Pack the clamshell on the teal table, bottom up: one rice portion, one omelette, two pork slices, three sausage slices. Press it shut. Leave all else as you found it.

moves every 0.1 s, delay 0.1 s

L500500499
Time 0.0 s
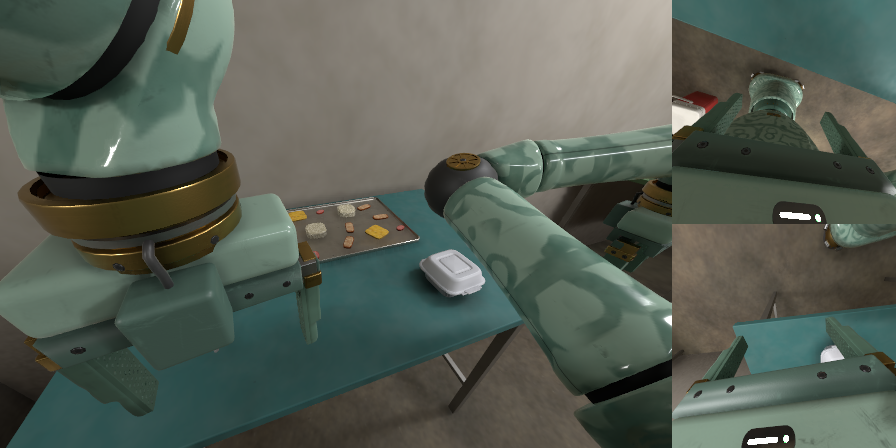C533 R615568316501600500409500458110e544531323 L481547272500600500591500541110e414490245 E476533

B501499499
R500499499 B503496496
B505493492
B507489487
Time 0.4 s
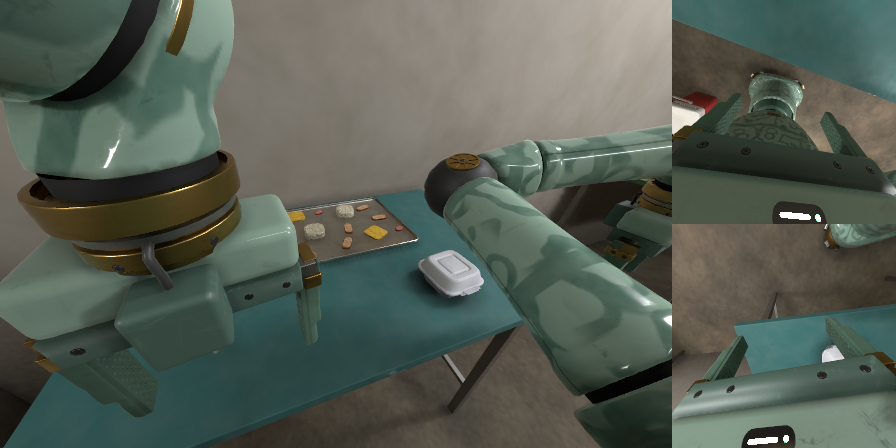C532 R615568316501600500409500458110e544531323 L481547272500600500591500542110e414490244 E476533

L501499500 B510485483
B513481480
B515478477
B516476473
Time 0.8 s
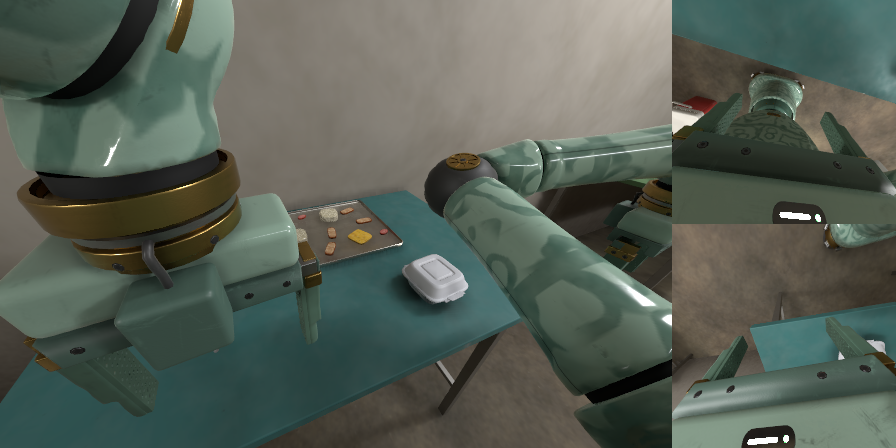C533 R615568316501600500409500458110e542531323 L481547272500600500591500541110e413490243 E476533

B518473470
B519470467
B521468465
B522467464
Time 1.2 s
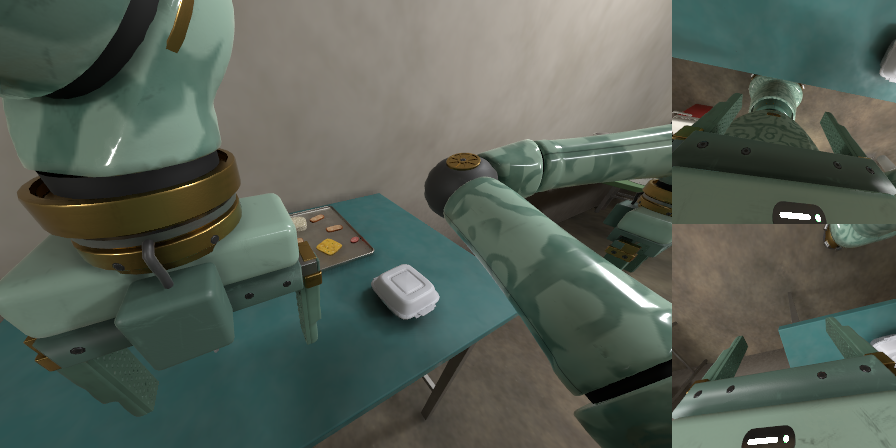C533 R615568316501600500409500458110e542531322 L481547272500600500591500541110e412490242 E476533

B522466463
B523465462
B523465461
B523465461
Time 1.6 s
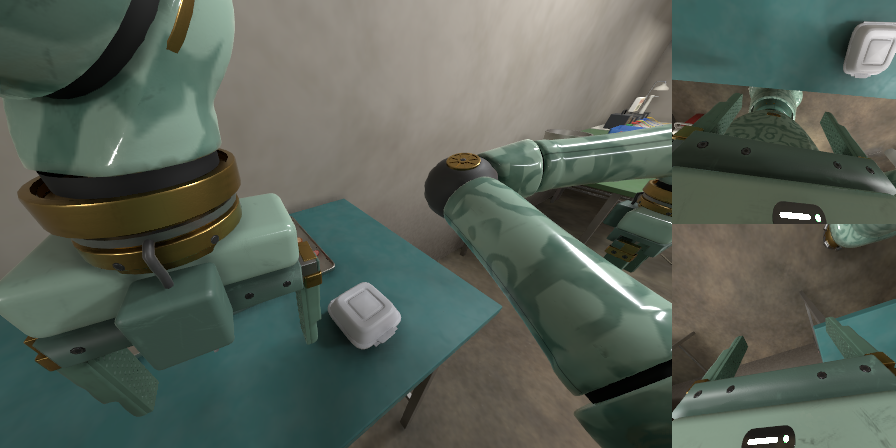C533 R615568316501600500409500458110e541531322 L481546272500600500591500541110e412490242 E476533

B522465462
B522466463
B521468465
B520470467
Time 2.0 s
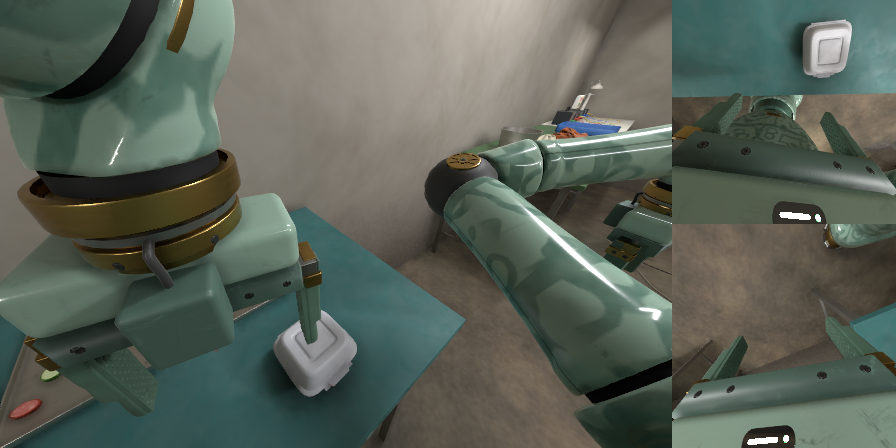C533 R615568316500600499409500458110e541531322 L481546272500600500591500542110e412490242 E476533

B519472469
B517474472
B515477475
B513481479
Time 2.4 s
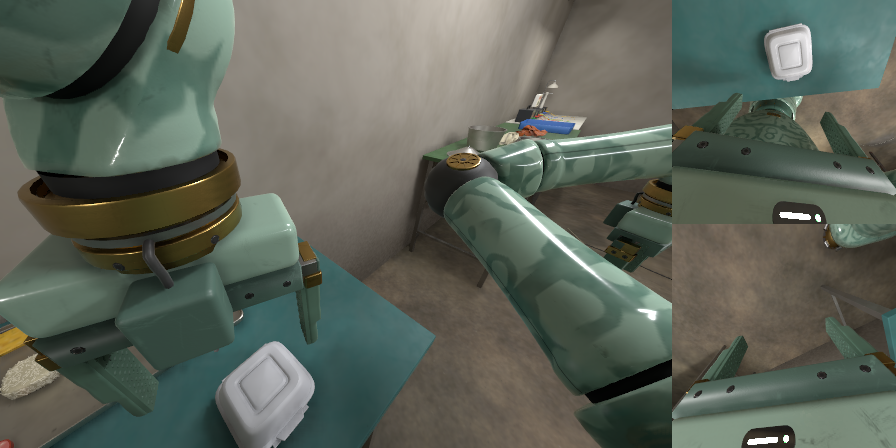C533 R615568316500600499409500458110e542531322 L481547272500600500591500542110e413490242 E476533

B511485483
B508488487
B506491490
B503495494
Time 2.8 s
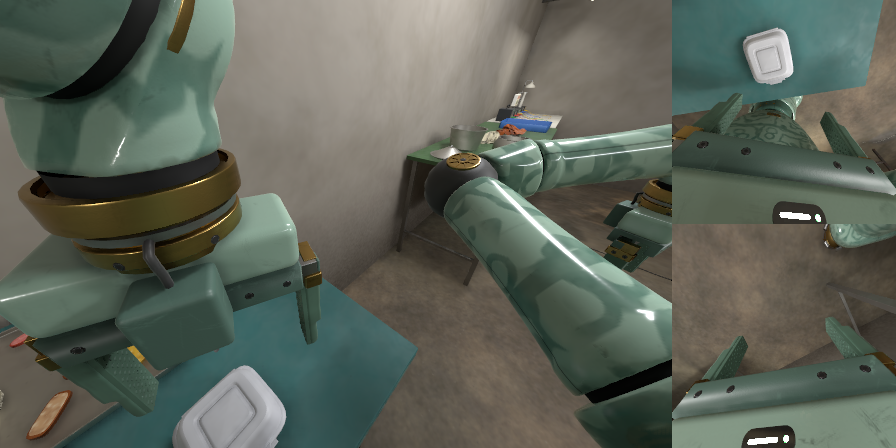C533 R615568316501600499409500458110e543531323 L481547272500600500591500542110e413490244 E476533

hold
hold
E501500
E516503
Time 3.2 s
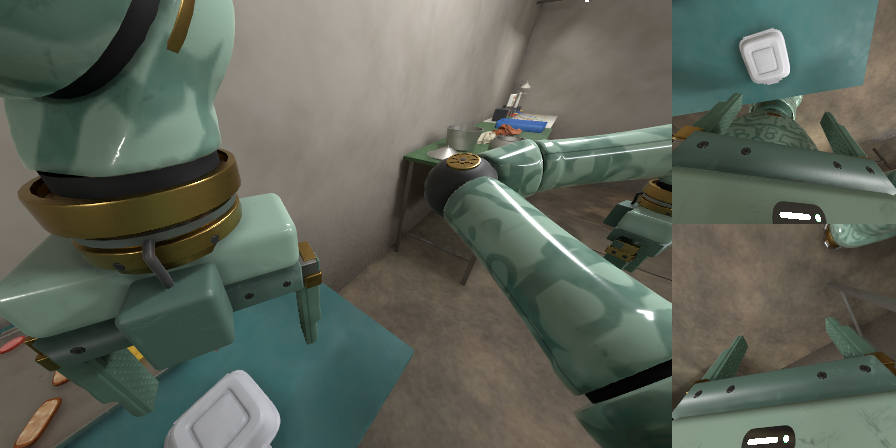C533 R615568316501600500409500458110e544531324 L481546272500600500591500541110e414490245 E476533

E544509
E579516
E608522
E621525
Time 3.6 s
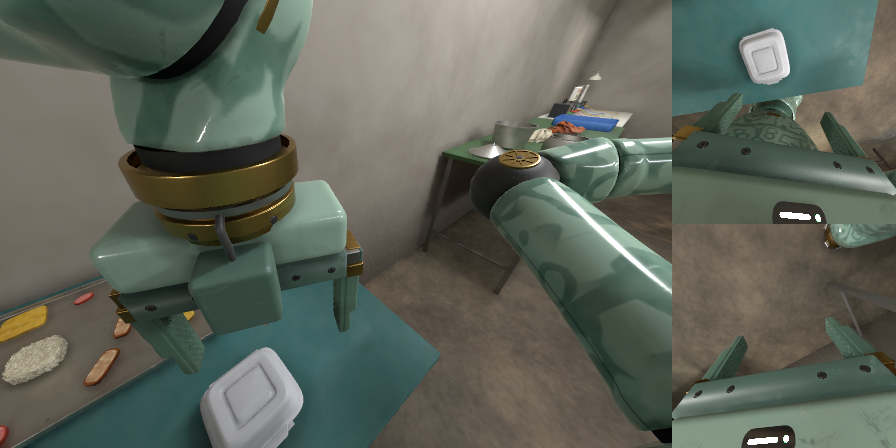C535 R630567292500600499403500477110e562530313 L490546276500600500597500523110e419489262 E487535

E616524
E592519
E557512
hold
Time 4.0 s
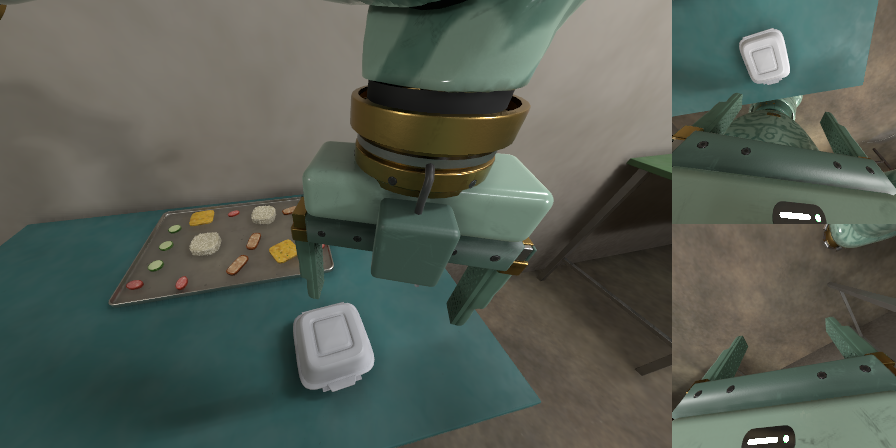C540 R645565229500600499403500523110e594528278 L513544276500600500597500477110e443487296 E514541

hold
hold
hold
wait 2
L494514505500494500500
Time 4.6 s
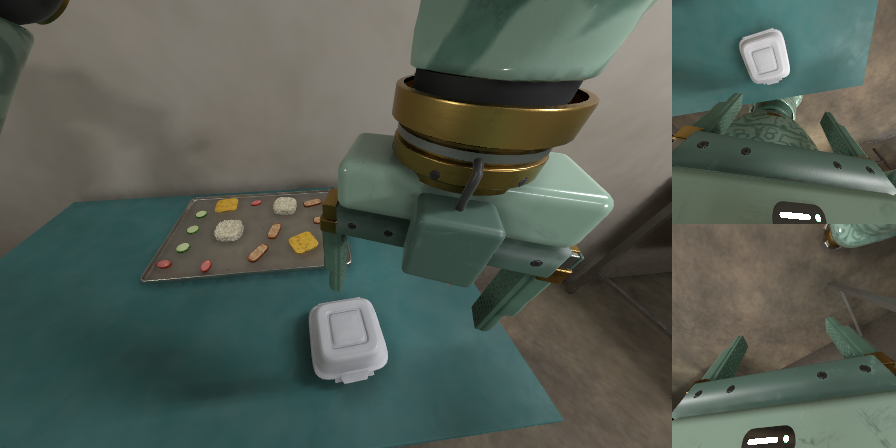C541 R645565220500600499404500529110e597528272 L515543276500600500596500471110e447487299 E517541

L489529511500487500500
L485538516500483500500
L484540517500482500500
L483542517500482500500
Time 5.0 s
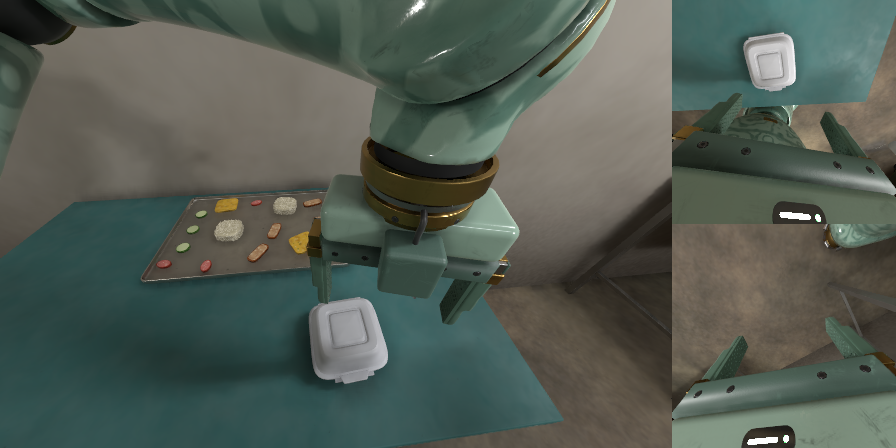C541 R645565220500600499404500529110e597528272 L512553280500600500599500486110e444490303 E517541

L484540516501482499500
L486535514501484499500
L489528511500488500500
L494515506500493500500
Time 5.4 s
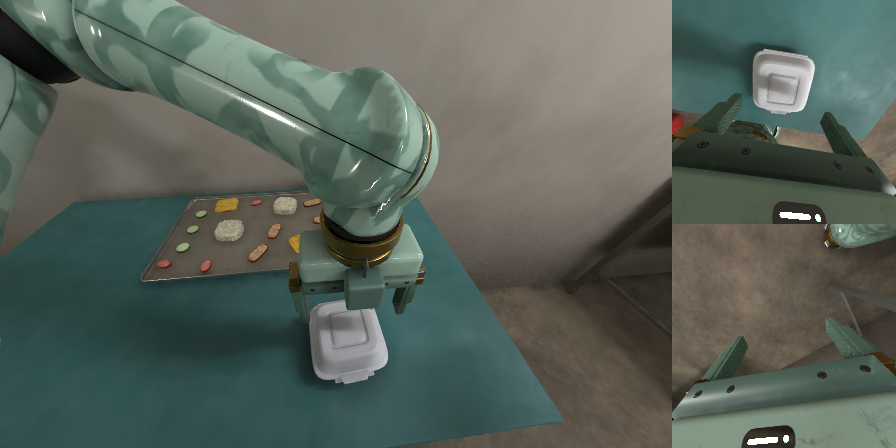C541 R645565220500600499404500529110e597528272 L505570287500600500599500512110e438497307 E517541

L498505502
hold
hold
hold
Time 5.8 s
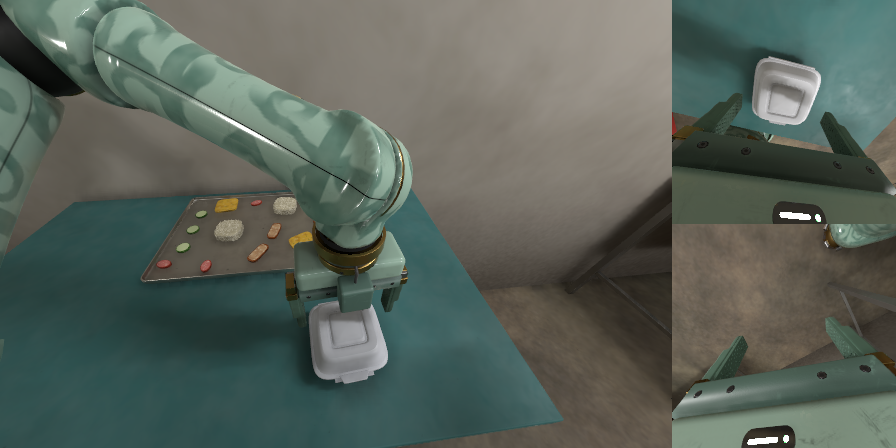C541 R645565220500600499404500529110e597528272 L504575289500600500598500518110e437499308 E517541

hold
hold
L500498499
hold
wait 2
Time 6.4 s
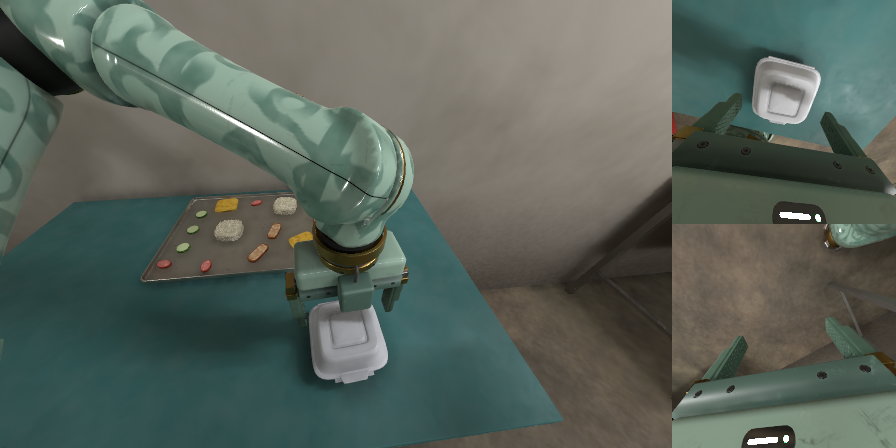C541 R645565220500600499404500529110e597528272 L504574289500600500598500518110e437498308 E517541

L501511498e504508505
L502523497e509515509
L502526498
L501521499
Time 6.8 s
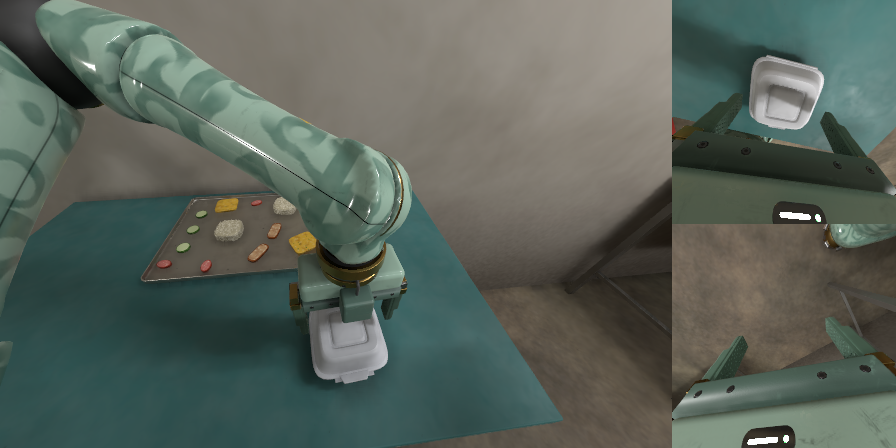C541 R645565220500600499404500529110e597528272 L504581288500600500598500518110e439502310 E517541

L499513499
hold
hold
L500499499500500500481
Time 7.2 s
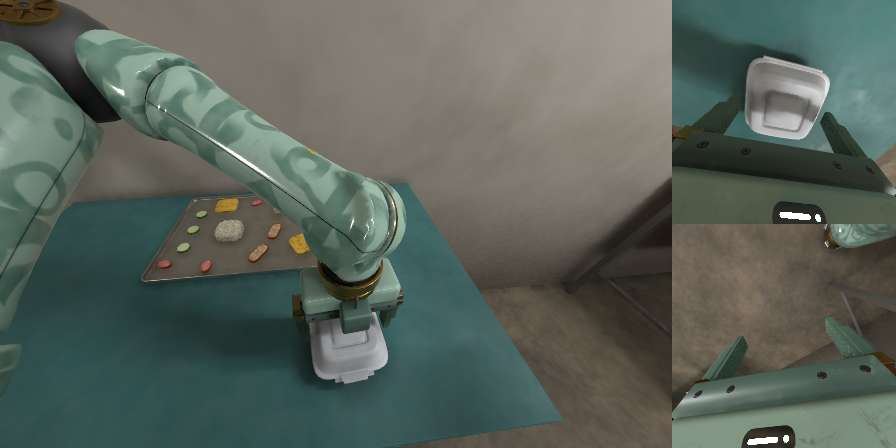C541 R645565220500600499404500529110e597528272 L504585288500600500598500518110e441505312 E517541

hold
hold
hold
L501499501500501500497
L509499507500505500497
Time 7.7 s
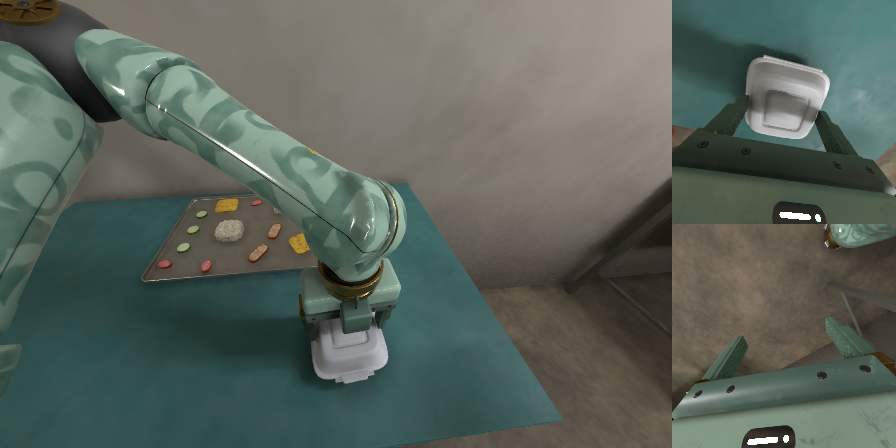C541 R645565220500600499404500529110e597528272 L505585288500600500598500518093e441505312 E517541

L518500513500510500497
L523500517500513500500
L525500519501514500500
L525500519501514500500
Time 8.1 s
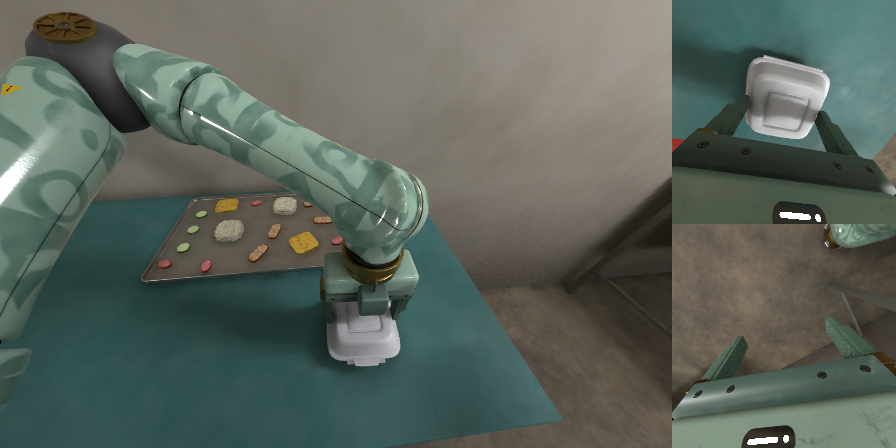C541 R645565220500600499404500529110e597528272 L512585294500600500600500503093e445508313 E517541

L525500518500514500500
L525500519500514500500
L525500519501514499500
L523500516501512499500
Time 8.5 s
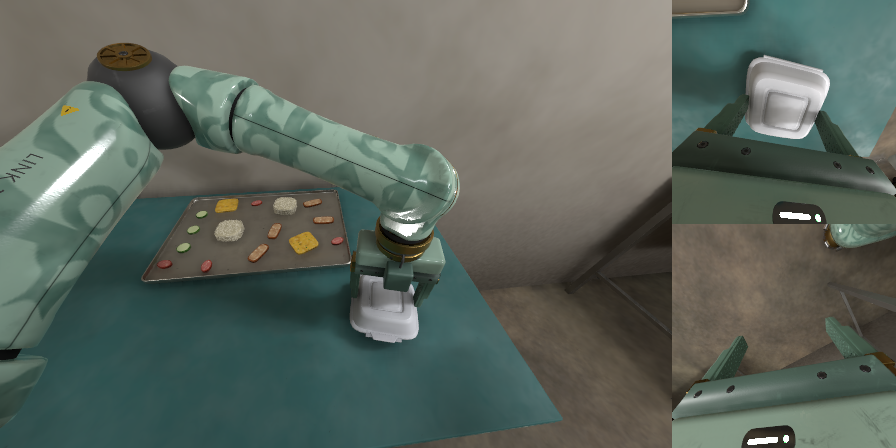C541 R645565220500600499404500529110e597528272 L523585302500600500598500482093e453513314 E517541

L518500513500510500517
L510500508500506500500
hold
hold
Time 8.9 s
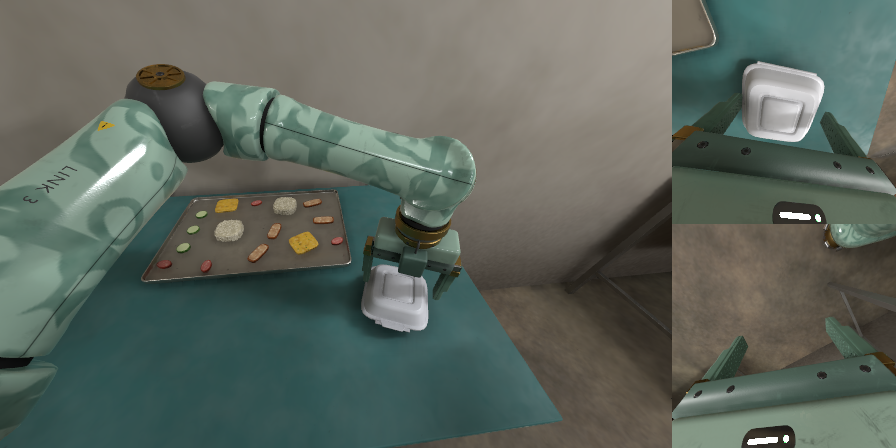C541 R645565220500600499404500529110e597528272 L529585307500600499595500470110e458517315 E517541

L500497499
L500487499
L500477499
L500473500
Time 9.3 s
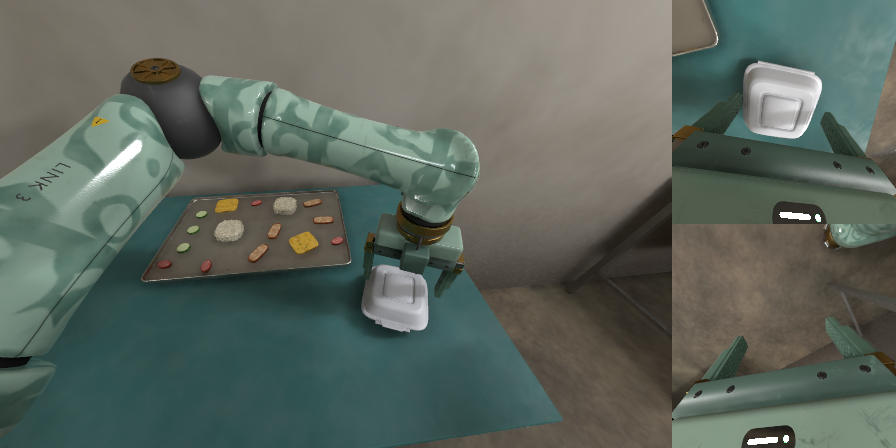C541 R645565220500600499404500529110e597528272 L529582307500600500596500470110e458516314 E517541

L500476500
L500485500
hold
L499499499
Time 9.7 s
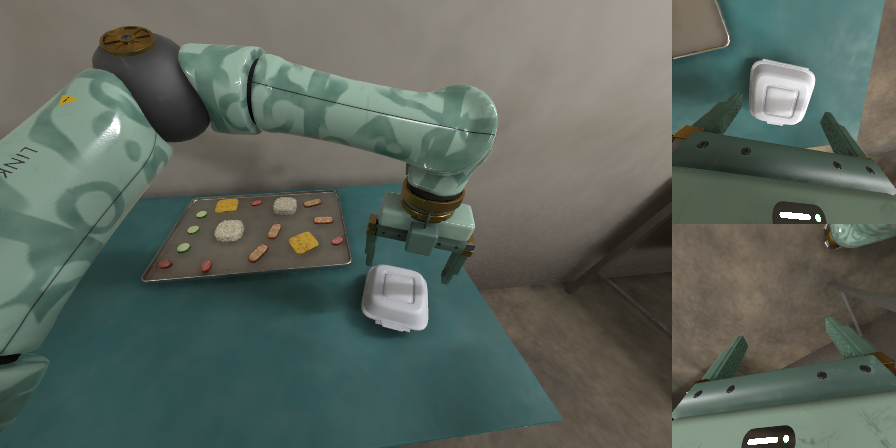C541 R645565220500600499404500529110e597528272 L530574307500600500596500470110e458510312 E517541

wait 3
R500499498
R499497494498499500500
R498493486494499501500e505505498
R497488476490498502500e510512496
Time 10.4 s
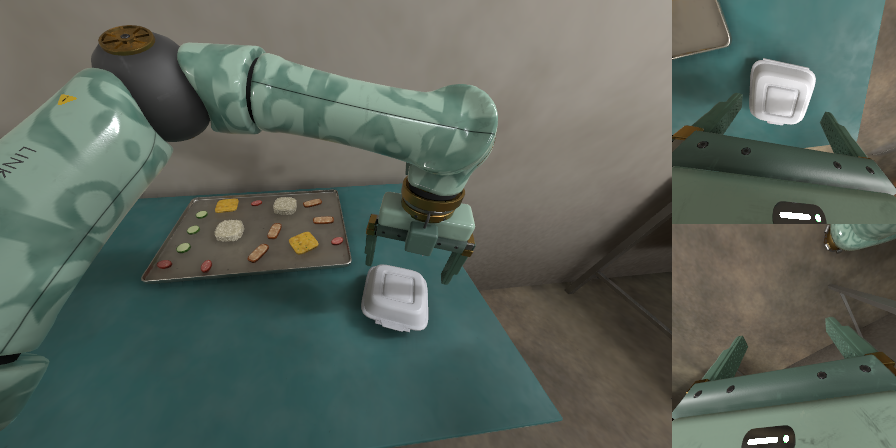C541 R645565218500600497404501528110e597528272 L529574307500600500596500470110e457510312 E517541

R495483466486497503500e514515493
R492475458482497505500e518520490
R487466454477497507500e520523487
R481456454474498509500e521526484
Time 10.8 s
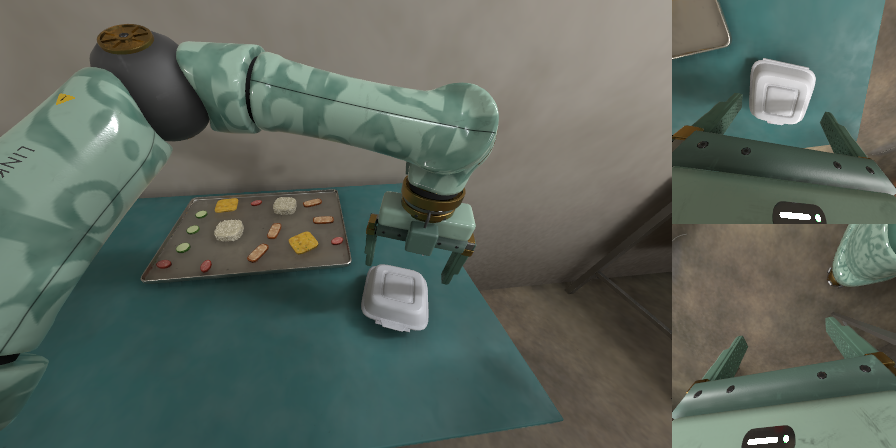C541 R642556204495597475403501524110e603533269 L529574307500600500596500470110e457510312 E517541

R474446457471500512500e523528480
R467436464468502515500e525530475
R461428479467505517500e525531471
R455424498466509519500e525531466
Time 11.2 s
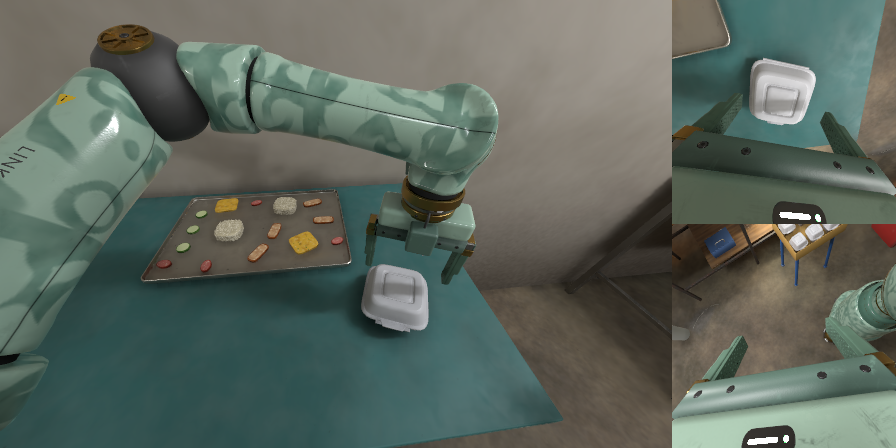C541 R630531188478575438404494526110e612544261 L529574307500600500596500470110e457510312 E517541

R450425519466514519500e524530461
R447433538467519518500e525526454
R447447542472521513500e526517446
R450462537478521508500e527505440
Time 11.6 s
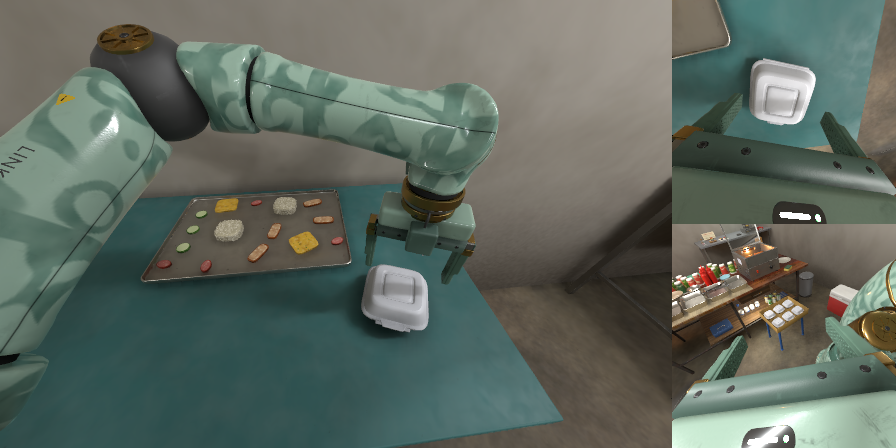C541 R609502198449531420414488550110e622555246 L529574307500600500596500470110e457510312 E517541

R453475534482521505500e524495437
R456486539483521504500e520489436
R461497544484520503500e515482437
R467508546486520501500e510476440
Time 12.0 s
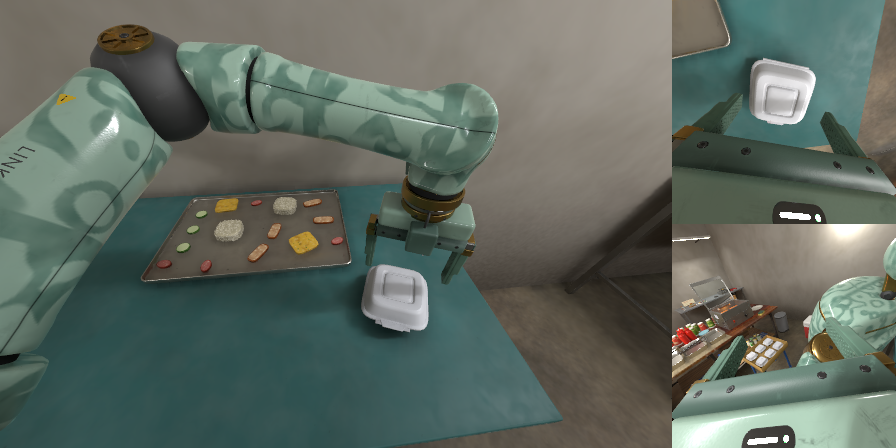C541 R590494215426508433433499574110e632555221 L529574307500600500596500470110e457510312 E517541

R474518545488521500500e505471444
R480526541489521498500e500467449
R486532536490519497500e497465454 Le499503502
R491535529491517496500
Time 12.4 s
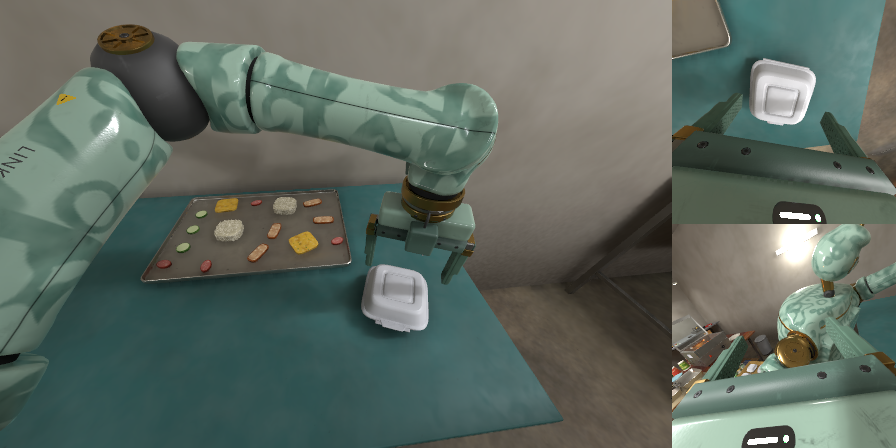C541 R581503233410498456456514589110e634544198 L529574307500600500596500470110e457511312 E517541

R496537522492516495500
R500536516493515495500
R501533509494513494500
R502529505495510494500e489470482
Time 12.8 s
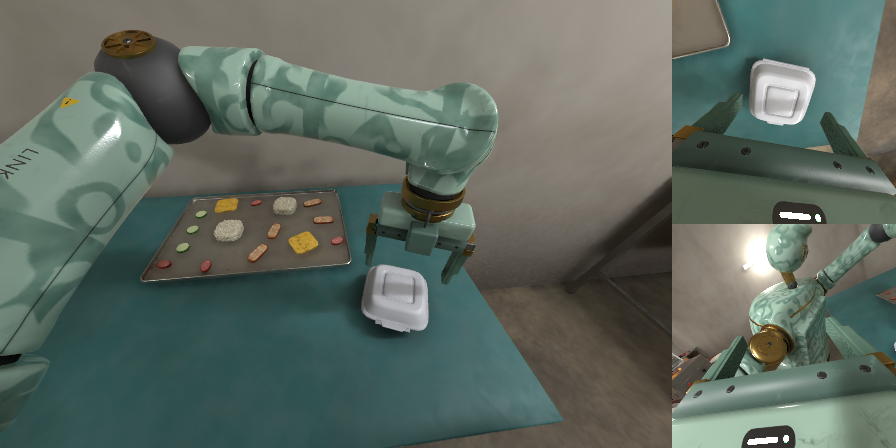C541 R580518242403500477478527594110e631529184 L529574307500600500596500470110e457511313 E517541

R503525502496508495500e490475488 L500500500
R503520500497506496500e492481491
R502514498498505496500e493485494
R501509498e495489495
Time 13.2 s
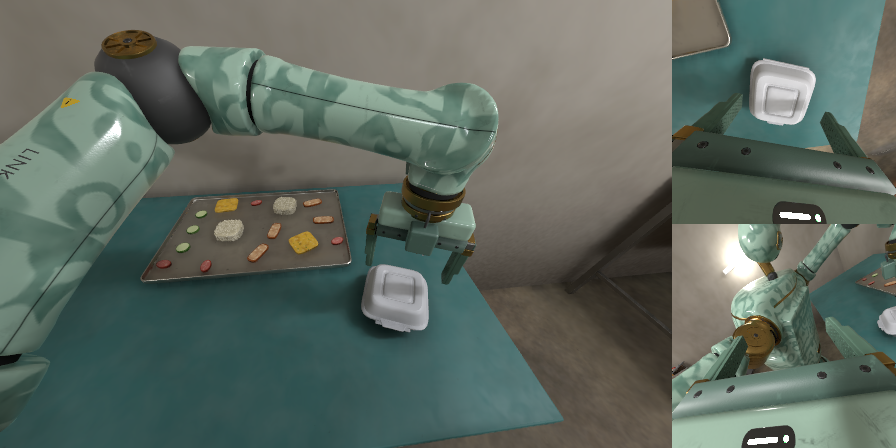C541 R581528242401505488490533594110e627519178 L529574307500600500596500470110e457511313 E517541

R500504499e498495499
R500501500
hold
hold
hold
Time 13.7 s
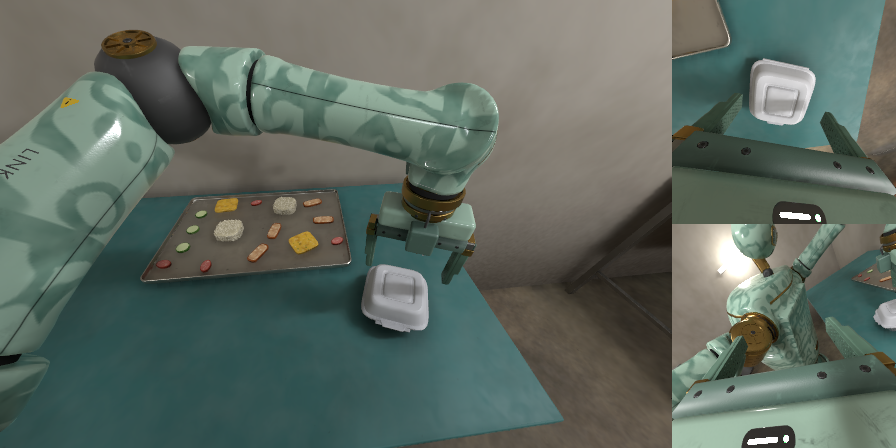C541 R582530242401507489492534594110e626516177 L529574307500600500596500470110e457511313 E517541

hold
R500499499
hold
hold
R499499499
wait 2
R494505508494502501500 L496501504499501496460
R487512518488504501500 L492502509497502492460
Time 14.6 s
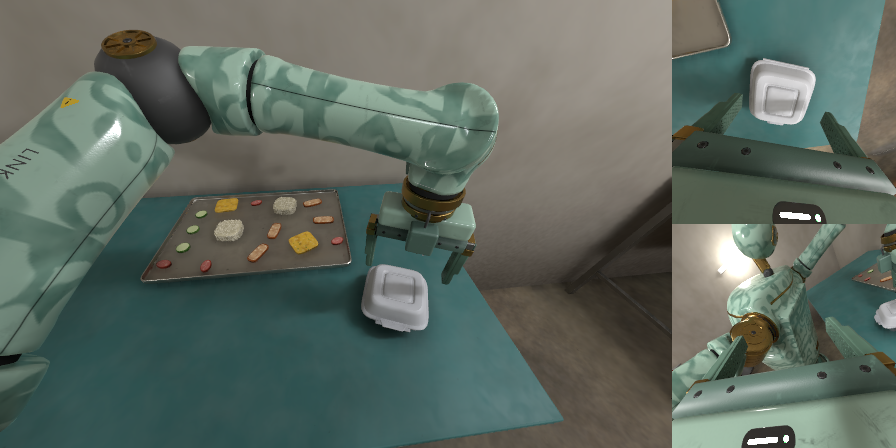C541 R582530242401507489492534594110e626516177 L529574307501600500595499470105e457511313 E517541

R483516525484505502500 L488502513496502489460
R482516526483506502500 L488502513495502489460
R482517526482506502500 L488502512495502489460
R482518527482506502500 L488502512495502488470
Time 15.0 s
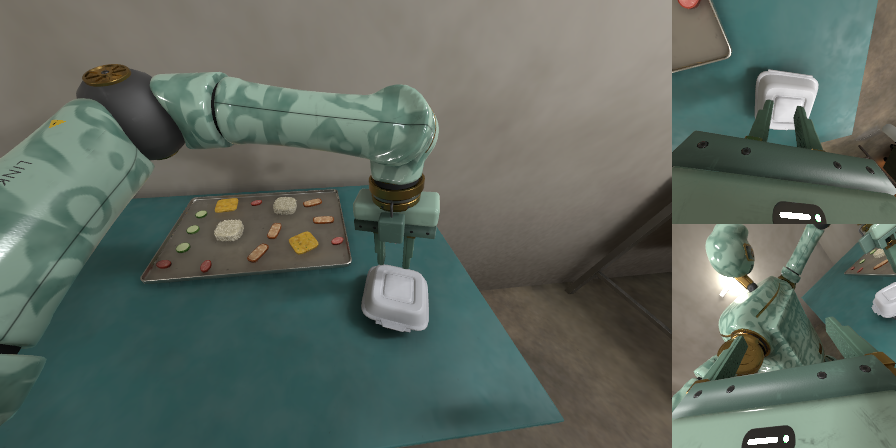C541 R575537252400502495497555584110e629520183 L525575312516599493593483468015e445517317 E517541

R481518527482506502500 L487502513495502488500
R481518527482506502500 L487502514495502488500
R482518527483507502500 L488502513495503488500
R483518528483507502500 L488502513495503488500
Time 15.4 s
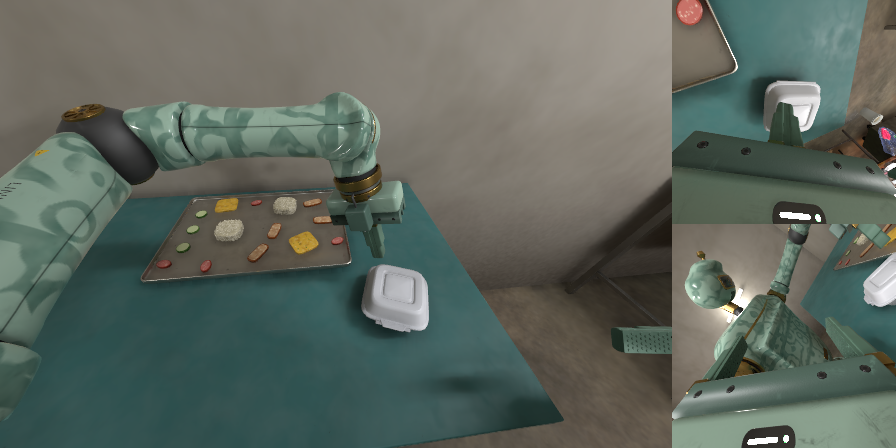C541 R567544263400498503501575566110e633538190 L520575318533593485587464467000e431527318 E517541

R482518529482506502500 L487502513495502488500
R481518529482506502500 L487502512495502488500
R481518528482506502500 L488503511495502488500
R482519527482506502500 L490504510495502488500
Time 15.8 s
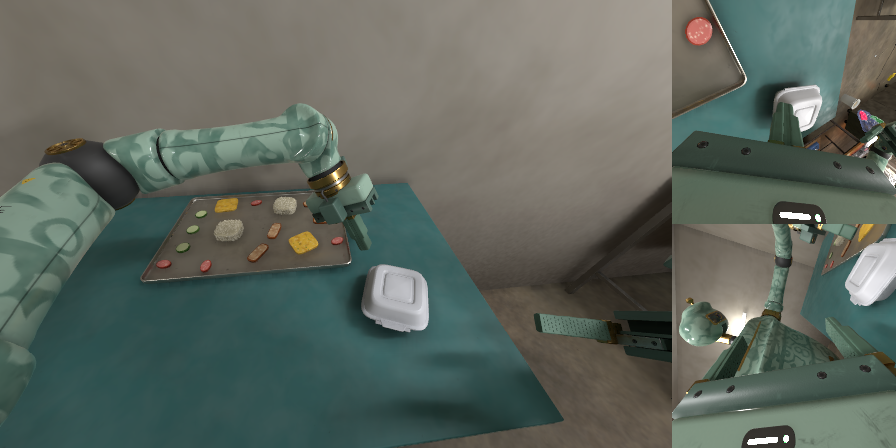C541 R559552275401497512503589545110e632560198 L515576323548585477578447467000e420536317 E517541

R483520526482506502500 L490507510496502488500
R484522524482507502500 L491509509496503488500
R486526521482506502500 L492512508496503489500
R489530517483506502500 L494515506495502490500
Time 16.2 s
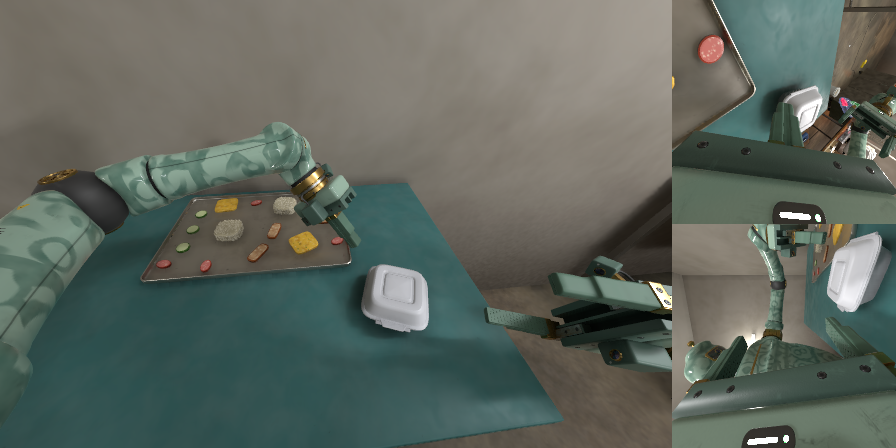C541 R552561286402497522502598520110e629568205 L511580327561573470566432468000e412545314 E517541

R494531511485505501500 L496519504496501492500
R497527505488504501500 L497519501497501494500
R499516501 L499512500499501496500
R499506500498501500500
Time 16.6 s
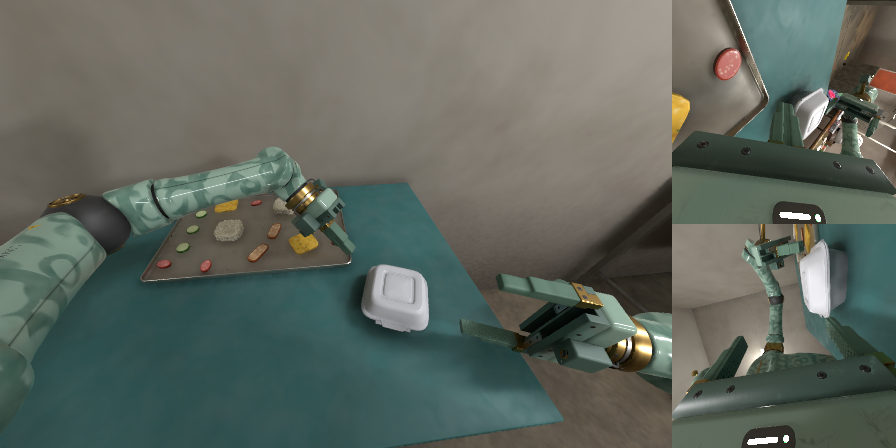C541 R550573290404500528500600500110e628572207 L509587329568565465558424471000e409554311 E517541

hold
hold
hold
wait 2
R489504493 L509500498
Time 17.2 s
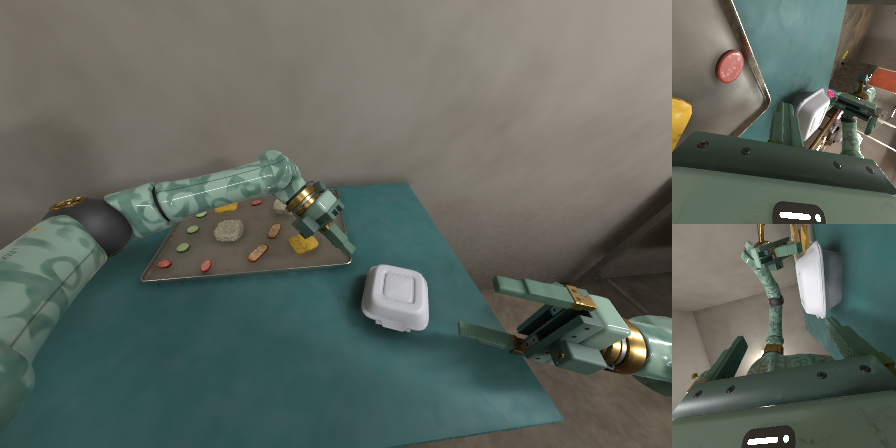C541 R550574290404500528500600500110e627573207 L509588329568564465557423470000e409555311 E517541

R477509487 L518501498
R470510485 L522502497
R470509488 L520502496
R470506496 L518502496
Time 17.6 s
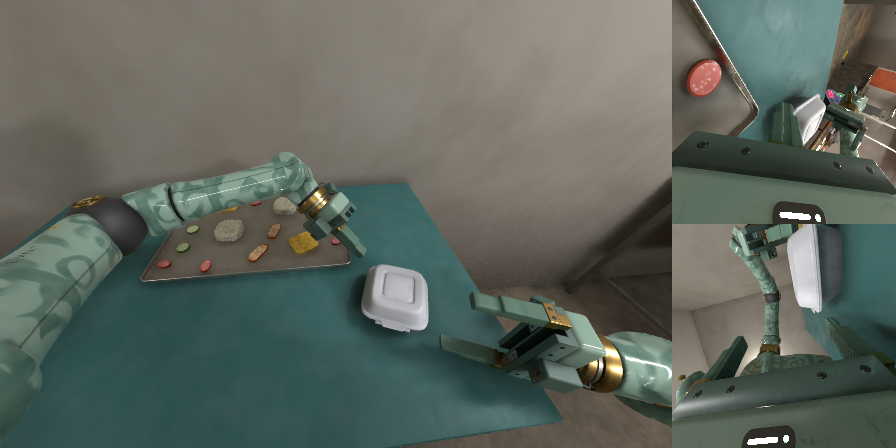C541 R540577286404500528500600500110e626575206 L516588328568564465557423470000e414556313 E517541

R470503504 L517501496
R471501508 L515501495
R472501509 L513501494
R473500510 L512501494
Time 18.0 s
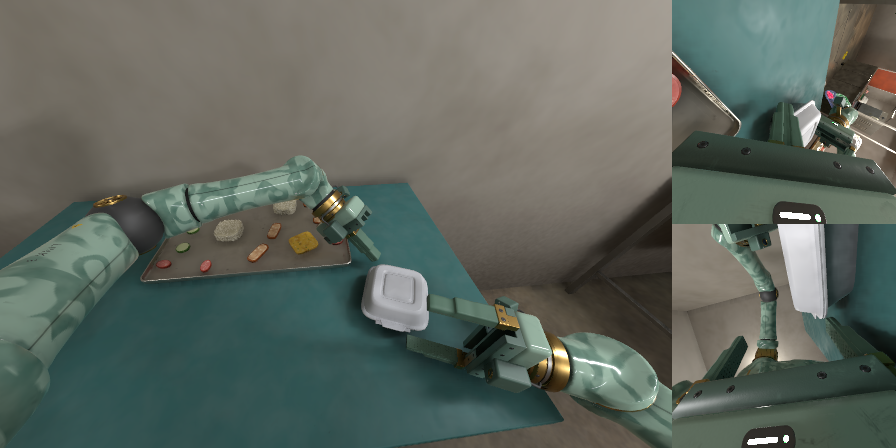C541 R528579287404500528500600500110e623580212 L523589326568564465557423470000e419556314 E517541

R476499509 L511501494
R485494506 L511501494
R494491503 L510501493
R500492503 L505501492
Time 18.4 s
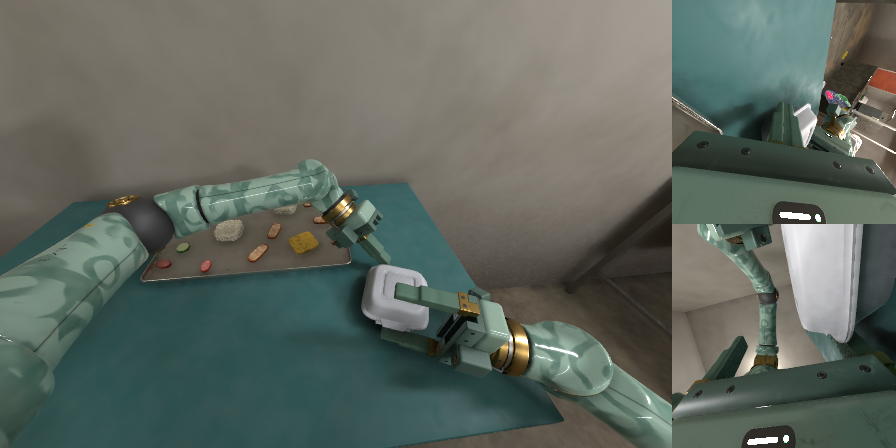C541 R520577291404500528500600500110e620583220 L528590324568564465557423470000e423557315 E517541

R502496506 L500500490
R502499508 L497499490
R503499510 L497499487
R504499510502502499500
